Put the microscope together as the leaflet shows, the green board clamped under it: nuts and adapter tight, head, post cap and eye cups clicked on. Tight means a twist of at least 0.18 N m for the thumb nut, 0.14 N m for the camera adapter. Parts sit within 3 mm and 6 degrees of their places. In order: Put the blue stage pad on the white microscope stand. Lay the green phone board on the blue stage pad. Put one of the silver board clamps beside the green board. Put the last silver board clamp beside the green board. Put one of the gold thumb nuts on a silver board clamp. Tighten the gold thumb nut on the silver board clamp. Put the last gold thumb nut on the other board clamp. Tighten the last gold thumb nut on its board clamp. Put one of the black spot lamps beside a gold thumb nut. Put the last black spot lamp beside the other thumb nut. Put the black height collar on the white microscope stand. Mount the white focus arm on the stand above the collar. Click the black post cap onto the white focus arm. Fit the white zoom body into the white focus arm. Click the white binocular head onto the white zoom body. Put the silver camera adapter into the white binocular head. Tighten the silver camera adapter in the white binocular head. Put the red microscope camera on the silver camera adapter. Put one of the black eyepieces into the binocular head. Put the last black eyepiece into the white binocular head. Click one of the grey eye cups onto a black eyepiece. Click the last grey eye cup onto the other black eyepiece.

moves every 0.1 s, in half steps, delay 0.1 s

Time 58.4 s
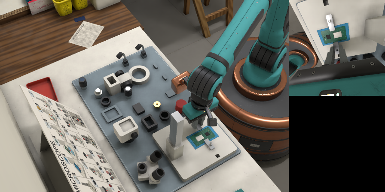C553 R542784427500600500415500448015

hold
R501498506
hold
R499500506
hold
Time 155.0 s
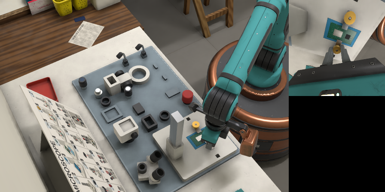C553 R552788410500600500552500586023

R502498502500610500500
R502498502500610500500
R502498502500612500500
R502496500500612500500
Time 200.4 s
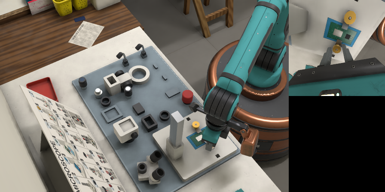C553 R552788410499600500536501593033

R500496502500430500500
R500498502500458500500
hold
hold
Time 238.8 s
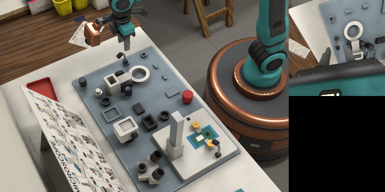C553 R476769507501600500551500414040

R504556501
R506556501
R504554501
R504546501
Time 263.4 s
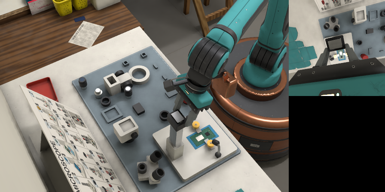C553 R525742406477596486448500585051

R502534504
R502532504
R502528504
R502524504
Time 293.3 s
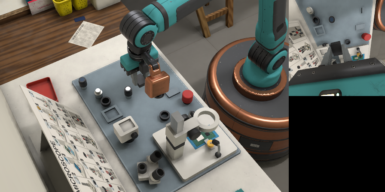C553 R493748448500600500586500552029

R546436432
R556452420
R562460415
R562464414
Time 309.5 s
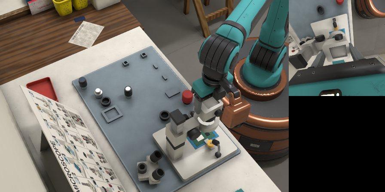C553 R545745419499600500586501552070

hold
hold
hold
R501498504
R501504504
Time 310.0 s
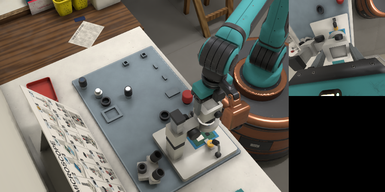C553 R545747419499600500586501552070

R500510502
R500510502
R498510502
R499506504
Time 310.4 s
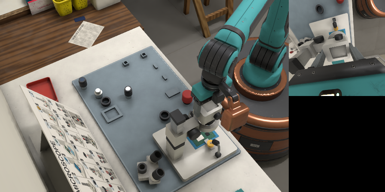C553 R545749419499600500586501552070

R499502504
hold
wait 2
R502498504
R502502504
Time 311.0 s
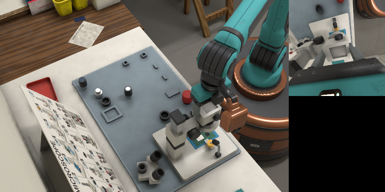C553 R545751419499600500586501552070

R502504502
R500502502
R500500502
hold
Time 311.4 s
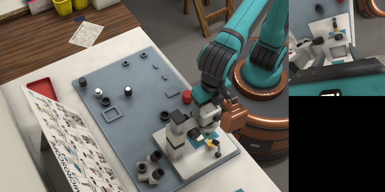C553 R545752419499600500586501552070

hold
hold
R501500504
R501508504
R500510502
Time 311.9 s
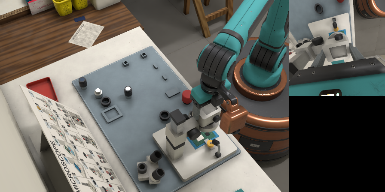C553 R545753419499600500586501552070

R500506502
R500500502
hold
hold
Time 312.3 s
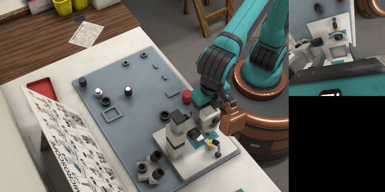C553 R545755419499600500586501552070

hold
R500494502
R502496502
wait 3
R500498502500500500514
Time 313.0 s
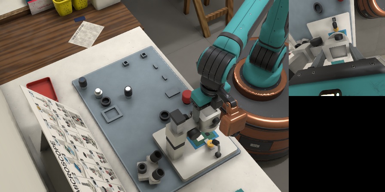C553 R545756419499600500586501552070

hold
hold
hold
hold
hold
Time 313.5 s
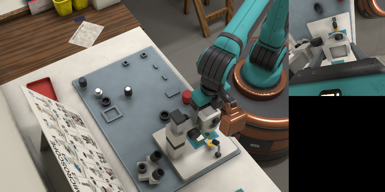C553 R545756419499600500586501552084

R501486504
R501472504
R502454504
R502444504
R503436506
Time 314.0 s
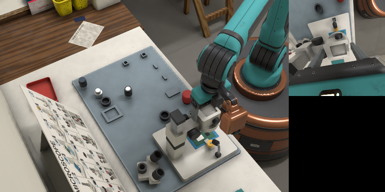C553 R545752419499600500586501552084

R503434506
R502436504
R502444502502500498500
R500454500
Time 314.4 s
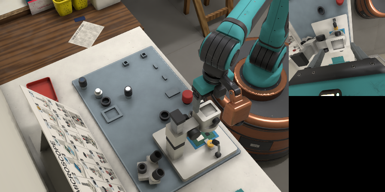C553 R545741419499600500586501552084

R498466500
R498478502
hold
hold
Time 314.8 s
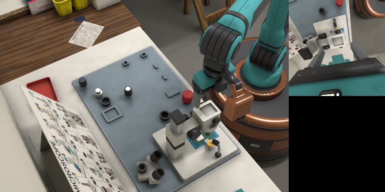C553 R545735419500600501586500552084

R500496502
hold
R498496502498500500497
R490490501498502500507
R476484501496504501490
R458474499494506501494
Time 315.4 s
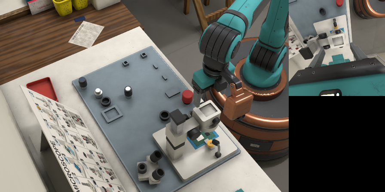C553 R545734419500600500586500552081

R441470499494508499492
R425462499492512499500
R413458497490514499491
R408454488488516500500
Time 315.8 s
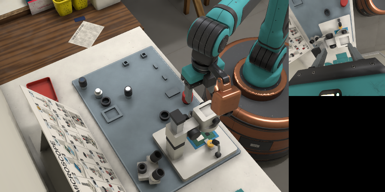C553 R536730418501600497588501547067

R406458478488518498494
R405470464488520498500
R405486450487522496496
R411504433487524496500
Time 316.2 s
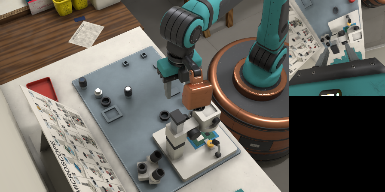C553 R519723415501599489593503538052

R421516419489524495496
R431528416489522495500
R439536417489522495500
R444546428490520497500
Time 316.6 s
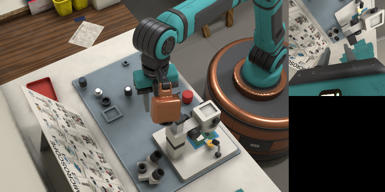C553 R504725401503598483597502524044

R454556437492518497500
R468566456494512499500
R482570472496508499503
R494572487
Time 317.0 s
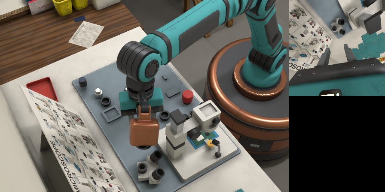C553 R496735389503597478599500513044

R499570494498502500495
R500572500
R499574506
R499576506
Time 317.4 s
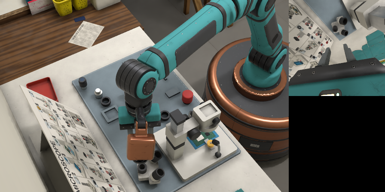C553 R495748387503597477599500511042

R501578504
R502578502
R502576504
R501570504
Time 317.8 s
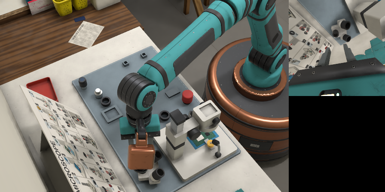C553 R495762387502597476599500511042

R500564502
R498556502
R501550504
R499540504
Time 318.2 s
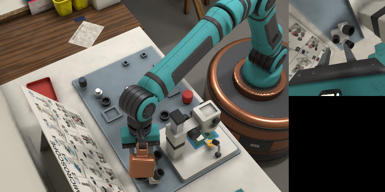C553 R495774387503597477599500511042

R501532504
R498518502
R501508504
hold
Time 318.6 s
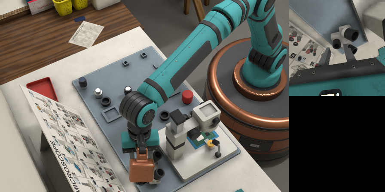C553 R494781388502597476599500511042

hold
hold
R500506502500500500503
R500514500
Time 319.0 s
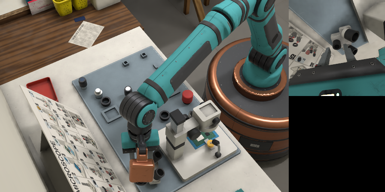C553 R494781388502597476599500511042

R502520500500500500495
R502520500500500500494
R502518502
R500518502
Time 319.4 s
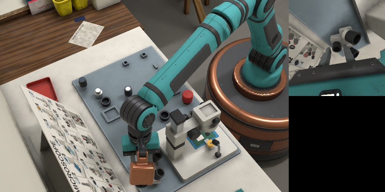C553 R495785387502597477599500511039

hold
hold
hold
hold
R502498502500500500461
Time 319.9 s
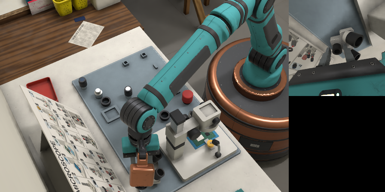C553 R494787387503597477599500511039

hold
hold
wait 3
R500486502
R501474504
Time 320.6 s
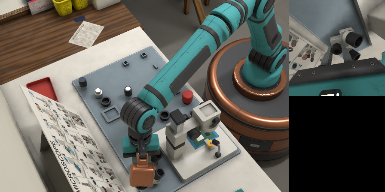C553 R495787387502597477599500511029

R501462504
R502458504
R502454502
R502456500
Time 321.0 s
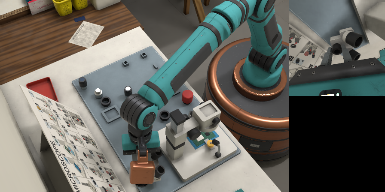C553 R495783388502597477599500511029

R500458500
R500468500
R500478500
hold
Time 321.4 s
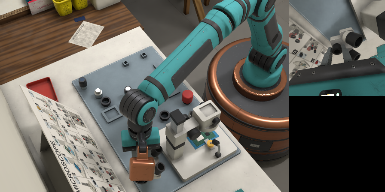C553 R495777387502597477599500511029

hold
hold
R499480504498500498500
R499464504
R496442502
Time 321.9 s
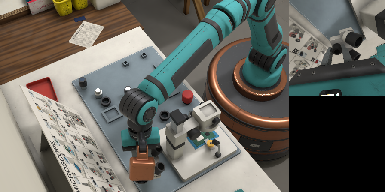C553 R495776387502597477599500511029

R494428501
R492414501
R492406503
R491402507
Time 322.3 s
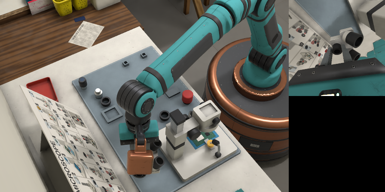C553 R494765387503597476599500511029

R491400509
R488398516500498500500
R489396524500496500500
R489400540500494502500
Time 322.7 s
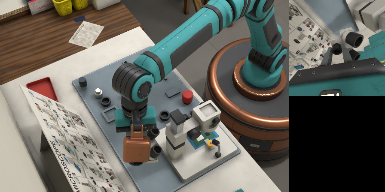C553 R492749388503597476599500511029

R489406556498492502500
R491412568498488502500
R496416577498486502500
R508424580500484502500
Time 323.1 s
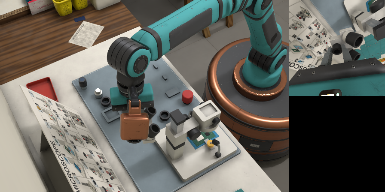C553 R490732396502597476599501516029

R523434586501484504500
R545450585501482504500
R565466584501480504500
R580482576501480504500
